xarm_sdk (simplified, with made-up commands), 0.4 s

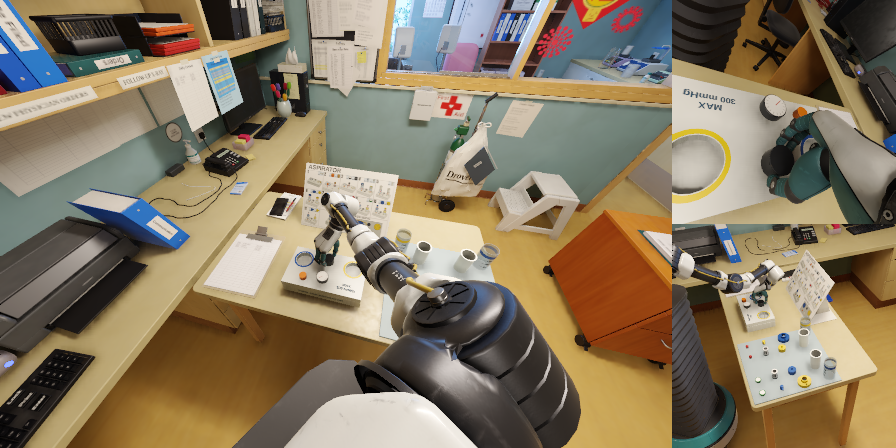R 451 -391 850, 0 0 -100, -1 100 0, 39, tips 15 19 124, 24 73 125, 6 74 126, -10 40 66, -21 39 60. Base. Head -43 45. Camera 52 -61 1561, 52 -48 -71, -68 -73 0
arm.set_servo_cartesian([451.5, -390.9, 849.6, 179.7, -0.1, -179.6])
arm.set_gripper_position(345)
arm.move_thumb(15.2, 19.4, 124.3)
arm.move_index(24.2, 73.3, 125.4)
arm.move_middle(6.0, 73.6, 125.5)
arm.move_ring(-9.8, 40.2, 65.7)
arm.move_little(-21.1, 38.7, 59.8)
base.move(0.0, 0.0, 0.0)
head.move(-42.8, 45.1)

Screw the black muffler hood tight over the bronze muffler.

arm.set_servo_cartesian([451.2, -390.5, 849.6, 179.9, 0.1, -196.1])
arm.set_gripper_position(197)
arm.move_thumb(15.4, 23.0, 123.9)
arm.move_index(23.7, 69.5, 125.5)
arm.move_middle(6.0, 68.7, 125.5)
arm.move_ring(-9.9, 40.3, 65.3)
arm.move_little(-20.8, 38.8, 59.8)
base.move(-0.1, 0.1, 0.0)
